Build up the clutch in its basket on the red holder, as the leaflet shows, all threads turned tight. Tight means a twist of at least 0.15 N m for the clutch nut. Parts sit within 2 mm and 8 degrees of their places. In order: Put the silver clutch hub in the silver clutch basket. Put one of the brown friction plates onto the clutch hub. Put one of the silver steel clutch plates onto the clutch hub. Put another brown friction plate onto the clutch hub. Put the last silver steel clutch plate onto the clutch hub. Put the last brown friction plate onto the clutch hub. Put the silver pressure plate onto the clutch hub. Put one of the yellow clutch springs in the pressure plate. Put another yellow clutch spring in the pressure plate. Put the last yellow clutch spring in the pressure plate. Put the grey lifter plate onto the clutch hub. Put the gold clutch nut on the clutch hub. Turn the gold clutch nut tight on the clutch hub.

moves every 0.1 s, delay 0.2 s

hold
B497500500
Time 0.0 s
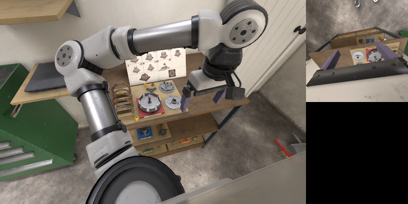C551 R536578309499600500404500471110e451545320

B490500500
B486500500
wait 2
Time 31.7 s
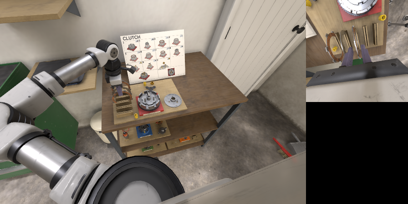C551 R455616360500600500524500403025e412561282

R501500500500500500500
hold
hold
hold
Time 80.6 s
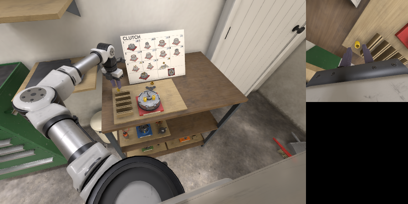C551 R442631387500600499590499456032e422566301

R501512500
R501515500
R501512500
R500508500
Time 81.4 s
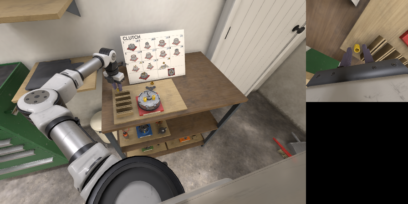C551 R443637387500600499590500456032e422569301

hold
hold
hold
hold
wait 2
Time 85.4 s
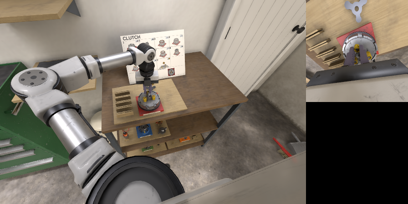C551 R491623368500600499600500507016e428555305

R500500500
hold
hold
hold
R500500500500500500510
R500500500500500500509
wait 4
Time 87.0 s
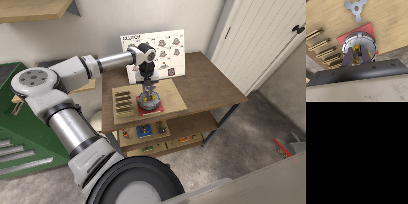C551 R491622367500600499600500507025e428554305

R502519535500519500537
R502526537500521500500
R502529536500521500500
R502528535501520500500
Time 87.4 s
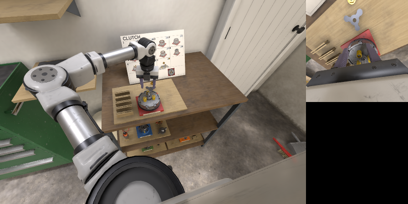C551 R491622377500600499599500489062e432556310

R501524529501517500500
R501518522501513500500
R501510512
R500503504501502500500
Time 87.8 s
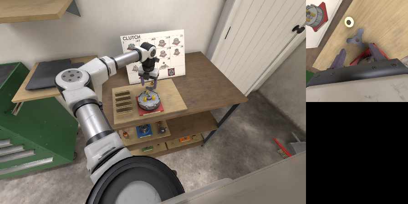C551 R492633391500600499592500462070e440565319

hold
R500499500
hold
hold
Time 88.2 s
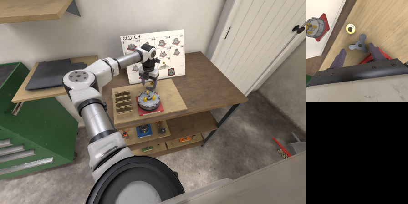C551 R492635394500600500590500456070e442567320

R500506500
R500511500
R500514500
R500512500
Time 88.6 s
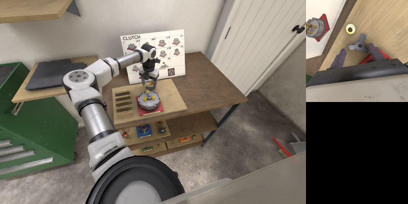C551 R492636394500600500590500456070e442567321

R500507500
hold
hold
R500500500500500500460
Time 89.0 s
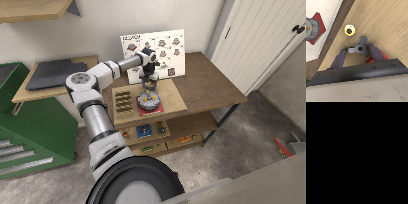C551 R492641394500600500590500456070e442570321

R500500500500500500460
R500500500500500500460
R500500500500500500460
R500500500500500500460
R500500500500500500490
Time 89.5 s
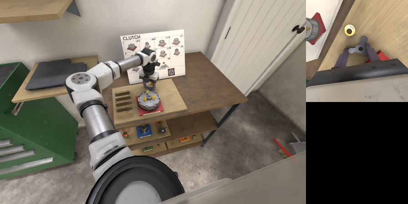C551 R492641394500600500590500456053e442570321

R500500500500500500490
R500500500500500500490
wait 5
R500487500
R500472499500501500500
R500459493500506500500
R500455486500511500500
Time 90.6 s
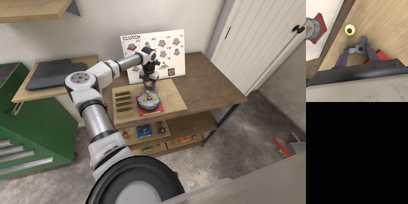C551 R492639394500600500590500456053e442569321

R500461479500518500500
R499470473499522500500
R500477470499524500500
R500478471499524500500
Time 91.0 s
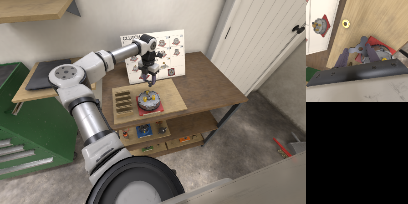C551 R492621387500600501580500440053e439560317

R500478471499525500500
R499479470499525500500
R499484471499524500500
R499490473499522500500
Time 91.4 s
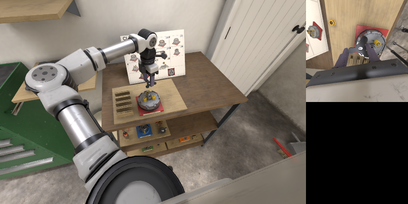C551 R492612375500600500554500416053e433555310

R500502479499517500500
R500513486499512500500
R500520493500506500500
R500519497
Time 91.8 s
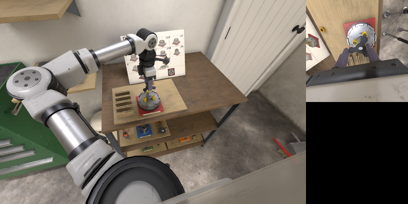C551 R492610365499600499528499404053e427554304

R500512499
R500505500
hold
hold
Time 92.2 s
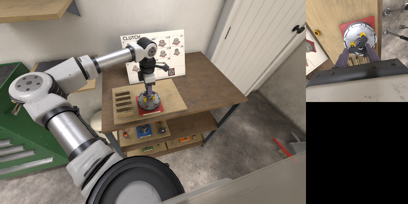C551 R492616364499600499525500403053e426557304

hold
R500502500
R500504499500501500500
R501506499
R501506500
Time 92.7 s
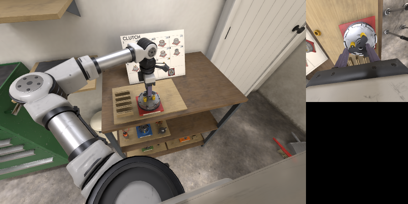C551 R492616364500600500525500403053e426557304

R500506500
R500506500
R500506500
R500506500
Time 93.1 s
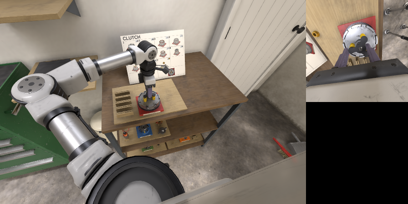C551 R492619364500600499524500403053e426558304

R500505500
hold
hold
R500500500
hold
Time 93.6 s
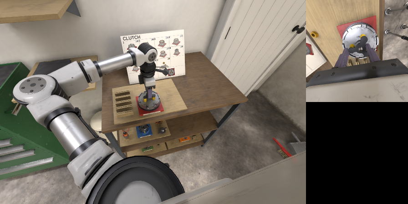C551 R492621364499600500524500403053e426559304

hold
hold
R500500500500500500510
hold
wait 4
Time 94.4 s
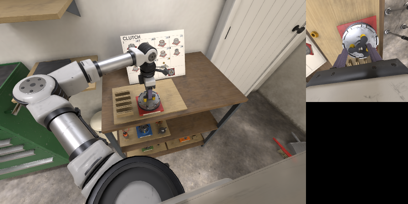C551 R492621364499600500524500403063e426559304

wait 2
R500487500
R500476503500499500472
R502478517500494500500
R504492532500489500500
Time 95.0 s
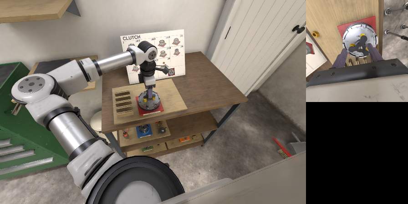C551 R492618364500600500524500403063e426559304

R505510542500486500500
R505523546501485500500
R505528547501484500500
R505529547501483500500
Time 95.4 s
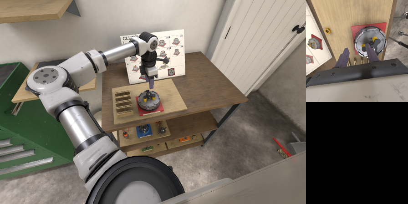C551 R494616377500600499539499408043e432557310

R505530547501483501500
R505529546501484501500
R505524539501487500500
R503519529501490500500
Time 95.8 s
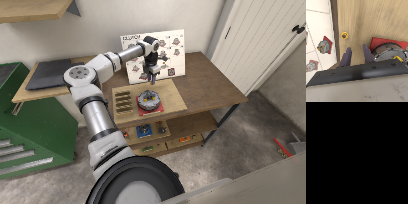C551 R496628396500600499560499420035e444564321

R501510517501494500500
hold
hold
hold
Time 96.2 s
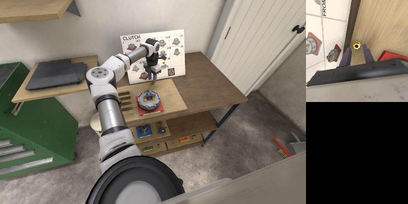C551 R497634406500600499569499427035e455569328

R500507500
R500512501
R499515501
R499513501501499500500
